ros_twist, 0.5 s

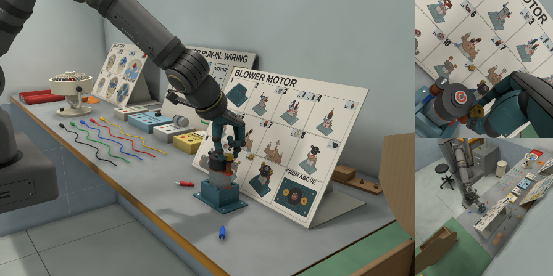R 496 -236 122, 0 0 -100, 100 -2 0, 12, tips 14 22 105, 13 56 106, 6 37 61. Base. Camera 2 -854 411, 55 78 -30, 81 -58 -1

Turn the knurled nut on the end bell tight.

twist: {linear: {x: -0.001, y: 0.000, z: -0.001}, angular: {x: 0.00, y: 0.00, z: 0.00}}
gripper: {position: 0.002}
thumb: {thumb_x: -0.027, thumb_y: 0.016, thumb_z: -0.001}
index: {index_x: 0.026, index_y: -0.016, index_z: -0.001}
middle: {middle_x: 0.000, middle_y: 0.000, middle_z: 0.000}
cmd_vel: {linear: {x: 0.000, y: 0.000}, angular: {z: 0.000}}
